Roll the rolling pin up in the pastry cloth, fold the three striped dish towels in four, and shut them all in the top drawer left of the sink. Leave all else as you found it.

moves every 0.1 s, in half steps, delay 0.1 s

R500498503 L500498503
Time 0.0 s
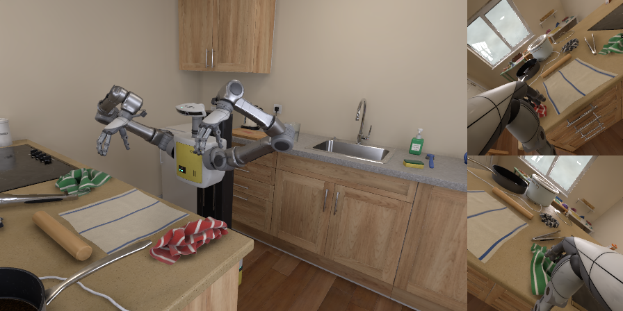C517 R373585547500600500438500421104t509490633i525612635m507613635r489613631e331558628 L480565498500600500562500579104t509510633i525388635m506387635r489387631e559565553

R500494503 L500494503
R500488503e500490497 L500486503e499486502
R499476504e498478499 L499476504e500476500
R499466504e498468499 L500466506e500466500
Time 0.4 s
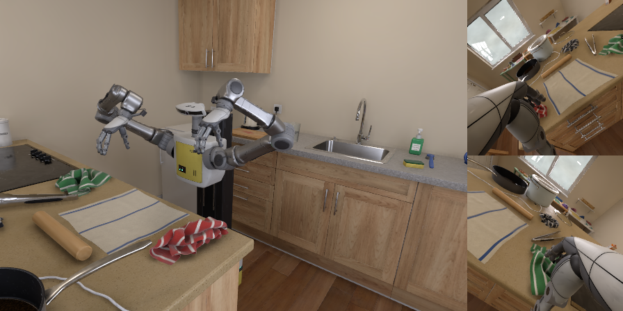C517 R373583547500600500439500421104t509490633i525612635m507613635r489613631e331557628 L480563498500600500562500579104t509510633i525388635m506387635r489387631e559563553

R500456503e501462498 L500456506e499456502
R500448503e503456497 L500446503e496446505
R500446503e503454497 L500444503e495444506
R499452504e501458498 L499452504e497452503
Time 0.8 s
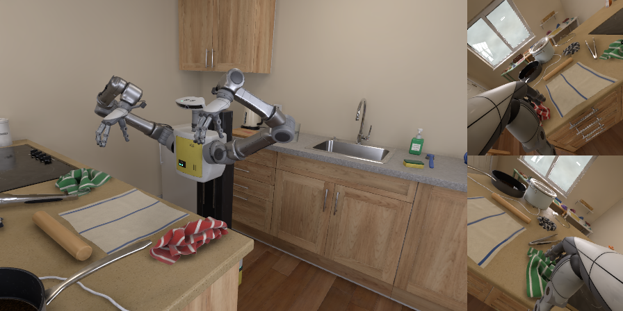C517 R373573547500600500438500421104t509490633i525612635m507613635r489613631e331548628 L480554498500600500562500579104t509510633i525388635m506387635r489387631e559555554

R499456504e501460498 L499458504e499456502
R500458503e500460497 L500458503e499456502
R500456503e500460497 L500454503e497456500
R500458503e500462497 L499456504e498458499
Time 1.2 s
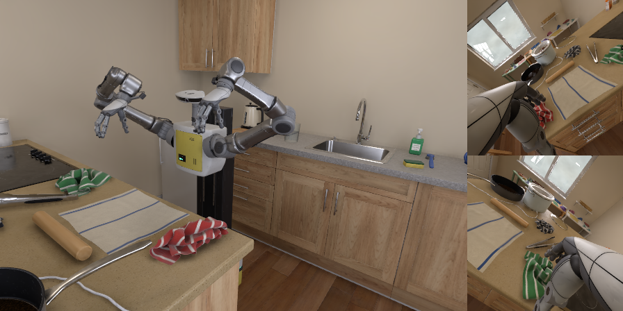C517 R373564547500600500438500421104t509490633i525612635m507613635r489613631e331539628 L480544498500600500562500579104t509510633i525388635m506387635r489387631e559545554

R499458504e500460497 L499458504e500458500
R499456504e500458497 L500456503e500454500
R500456503e500458497 L500456503e500454500
R500454503e501456498 L499452504e499452502
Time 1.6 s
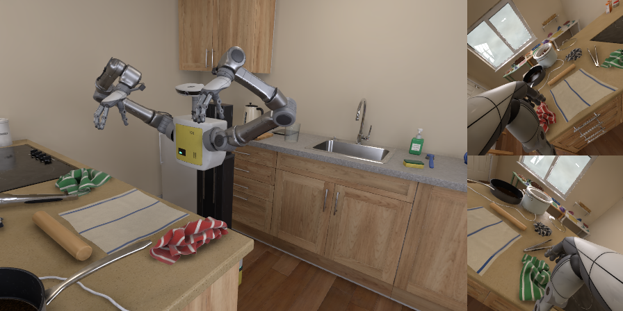C517 R373555547500600500438500421104t509490633i525612635m507613635r489613631e331530628 L480535498500600500562500579104t509510633i525388635m506387635r489387631e559536554

R500454503e501458498 L499454504e497454500
R499456504e500462497 L499458504e498458499
R499456504e500462497 L500456503e499456502
R500458503e500460497 L500456503e499456502
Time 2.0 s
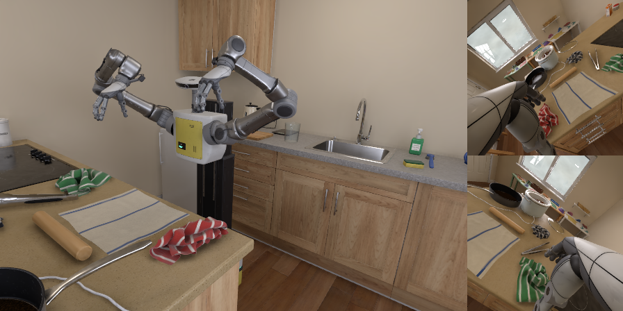C517 R373546547500600500438500421104t509490633i525612635m507613635r489613631e331520628 L480526498500600500562500579104t509510633i525388635m506387635r489387631e559527554

R500458503e500460497 L500456506e500456500
R500460503e500460497 L500460506e501460498
R499466504e497464497 L500466503e501464496
R499476504e497474497 L500476503e501474496
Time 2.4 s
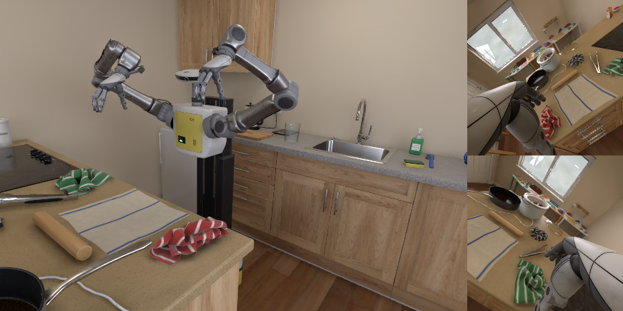C517 R373537547500600500439500421104t509490633i525612635m507613635r489613631e331511628 L480517498500600500562500579104t509510633i525388635m506387635r489387631e559518554

L499486504
R500494503
hold
hold
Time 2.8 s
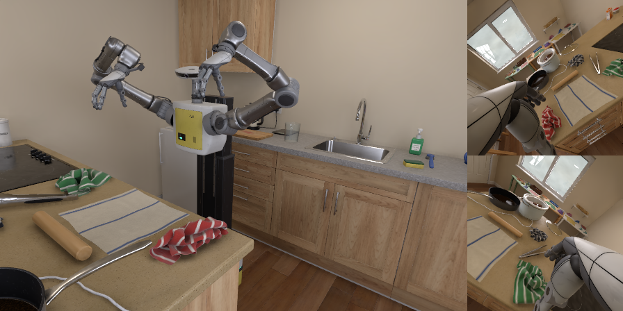C517 R373535547500600500438500421104t509490633i525612635m507613635r489613631e331508628 L480515498500600500562500579104t509510633i525388635m506387635r489387631e559515553

hold
R499498504 B501501500
B503506500
B507516500
B512526500
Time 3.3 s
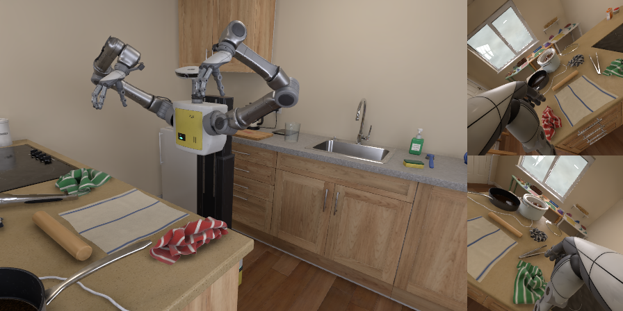C517 R373535546500600500439500421104t509490633i525612635m507613635r489613631e331508627 L480515498500600500562500579104t509510633i525388635m506387635r489387631e560515552

B517535499
B521543499
L504500498 B524550500
B526555500
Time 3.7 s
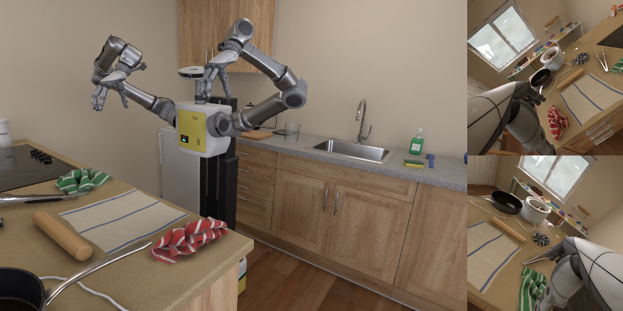C517 R380535532500600500438500421104t509490633i525612635m507613635r489613631e338508613 L487515483500600500562500579104t509510633i525388635m506387635r489387631e566515538

B528558499
B529561499
B530561500
B529560500
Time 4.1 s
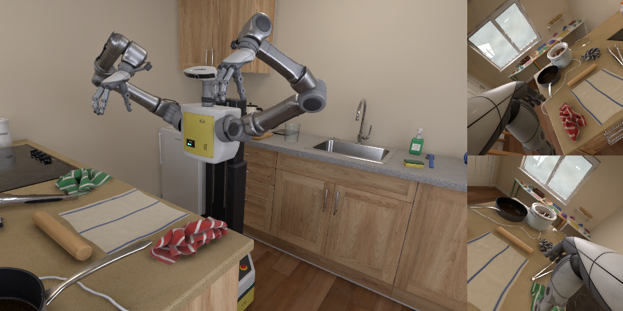C517 R392535508500600500438500421104t509490633i525612635m507613635r489613631e350508589 L499515459500600500562500579104t509510633i525388635m506387635r489387631e579515513

B527557499
B524551499
B522545500
B518537500
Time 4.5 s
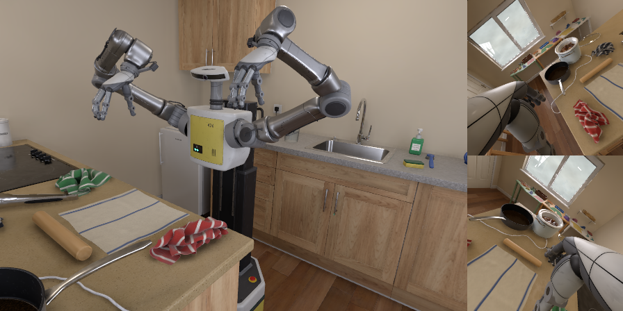C517 R404535483500600500438500421104t509490633i525612635m507613635r489613631e362508565 L511516434500600500562500578104t509510633i525388635m506387635r489387631e590515489

B514528499
B509519500
B504509500
hold
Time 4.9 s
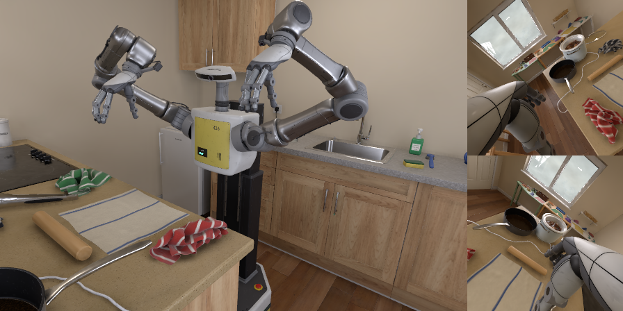C517 R410535470500600501438500422104t509490633i525612635m507613635r489613631e368508553 L517515421500600501562500578104t509510633i525388635m506387635r489387631e596514477

hold
hold
hold
hold
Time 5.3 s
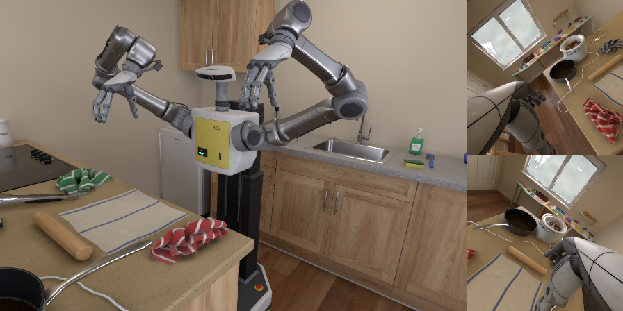C517 R410535471500600500438500422104t509490633i525612635m507613635r489613631e368508552 L516515422500600500562500578104t509510633i525388635m506387635r489387631e596514476

hold
hold
hold
hold
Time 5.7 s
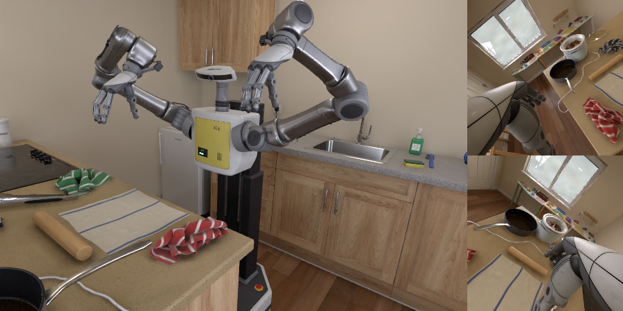C517 R410535470500600500438500421104t509490633i525612635m507613635r489613631e368508552 L517515421500600500562500578104t509510633i525388635m506387635r489387631e597515476

R480528475t500501500i500499500m500499500r500499500
R461558445t501504501i500496501m500496500r500496500
R451572434t501507500i500493500m500492500r500492500
R450570438t501509500i500491500m500490500r500490500
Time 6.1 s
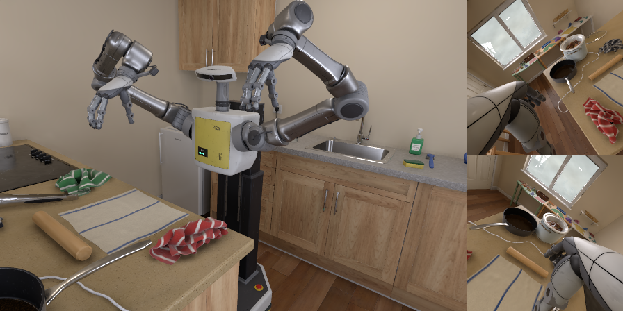C517 R406541465500600501438500421103t509492633i525610635m507611635r489611631e368512550 L517515421500600500562500578104t509510633i525388635m506387635r489387631e596515476

R455566445t502510500i500490500m500489500r500490500
R458564448t501506500i500496500m500490500r500495500
R462564449t500511501i500494501m500497500r500495500
R462564452t500501500i500499500m500499500r500499500
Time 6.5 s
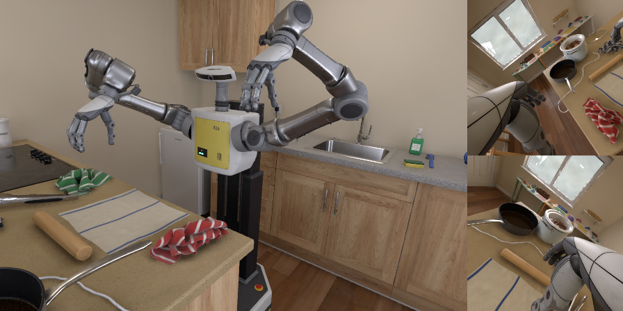C517 R396555452500600501438501422079t511503634i525599636m506598635r489600631e366521544 L517515421500600500562500578104t509510633i525388635m506387635r489387631e597515476

R464564453t500502500i500497500m500498500r500496500
R466562457
R469560463t500503500i500499500m500499500
R471558467t501519499i500491500m500495500
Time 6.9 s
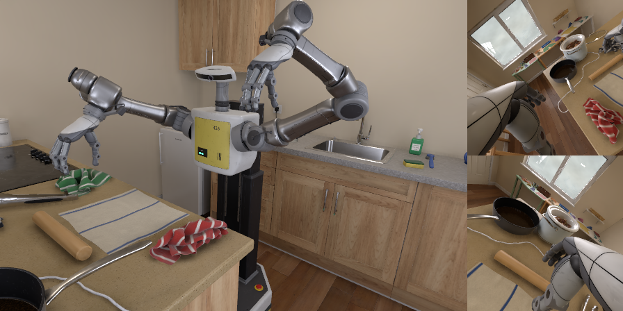C517 R389569441500600501438501422073t511507634i525596636m506595635r489596631e367529540 L517515421500600500562500578104t509510633i525388635m506387635r489387631e597515476

R474558469t500500499i500501500m500499500
R477558472t499495500i500501500
R480556475m500502500
R481556479
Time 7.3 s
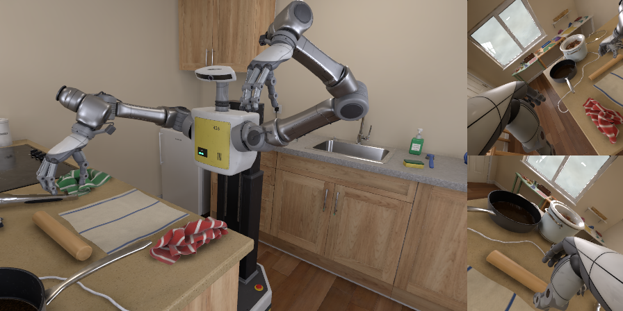C517 R383582434500600501438501421067t512511634i525594636m506593635r489595631e368537536 L517515421500600500562500578104t509510633i525388635m506387635r489387631e597515476

R483554483
R488554487
R489552488
R489554491
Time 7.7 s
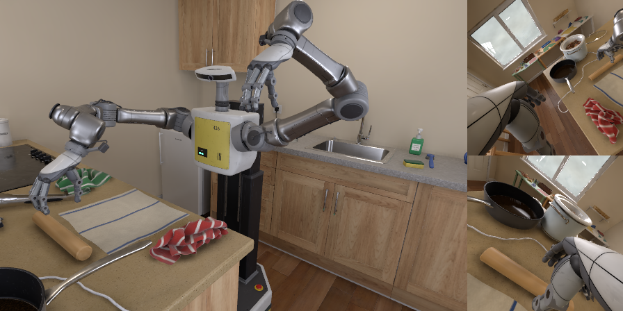C517 R380594429500600501438501421071t511507634i525594636m506594635r489595631e369543533 L517515421500600500562500578104t509510633i525388635m506387635r489387631e597515476

R491548492
R493544496
R497538500
R499532502
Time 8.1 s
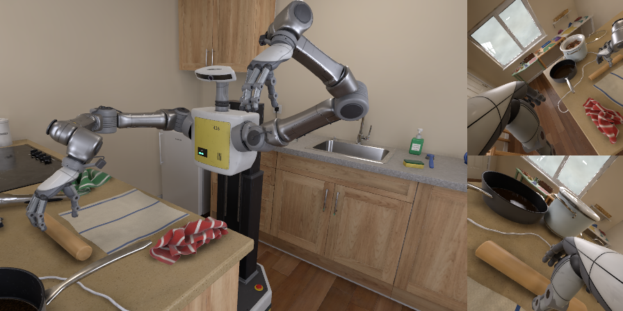C517 R378605427500600501438501421071t511507634i525594636m506594635r489595631e369549531 L517515421500600500562500578104t509510633i525388635m506387635r489387631e597515476

R500528503
R500524503
R500520503
R500516503
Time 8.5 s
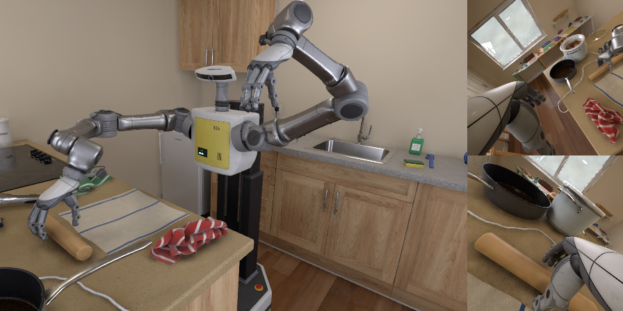C517 R378612426500600500438500421071t511507634i525594636m506594635r489595631e369553531 L517515421500600500562500578104t509510633i525388635m506387635r489387631e597515476

hold
R499502504
R499498504
hold
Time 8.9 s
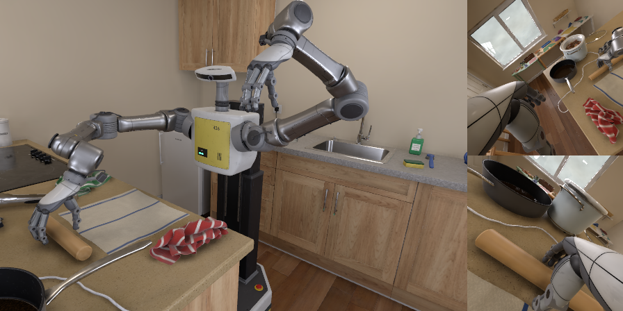C517 R378614426500600500438500422071t511507634i525594636m506594635r489595631e369554531 L517515421500600500562500578104t509510633i525388635m506387635r489387631e597515476

hold
hold
R500496506
hold
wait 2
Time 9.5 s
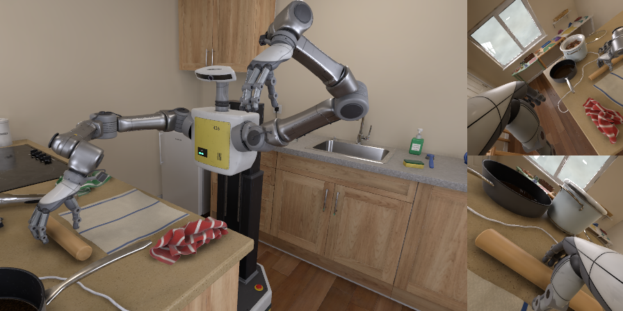C517 R378614427500600500438500422071t511507634i525594636m506594635r489595631e369554531 L517515421500600500562500578104t509510633i525388635m506387635r489387631e597515476

Rt500503500i500499500m500496500r500497500
Rt501504500i500497500m500495500r500495500
Rm500495500r500495500
Rt501504500i500497500m500495500r500495500
Rt501504500i500497500m500495500r500495500
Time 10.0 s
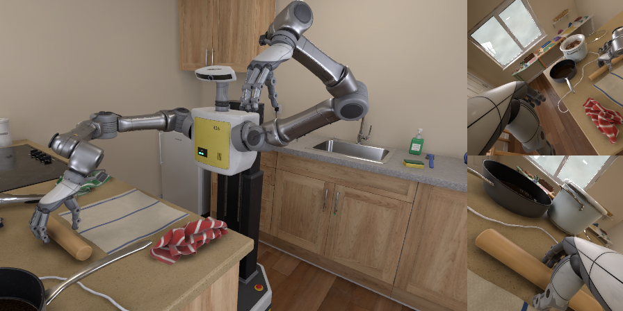C517 R378614427500600500438500422063t512511634i525592636m506589635r489590631e369554531 L517515421500600500562500578104t509510633i525388635m506387635r489387631e597515476

Rt501504500i500497500m500495500r500495500
Rt501504500i500496500m500495500r500495500
Rt501504500i500496500m500495500r500495500
Rt501504500i500496500m500495500r500495500
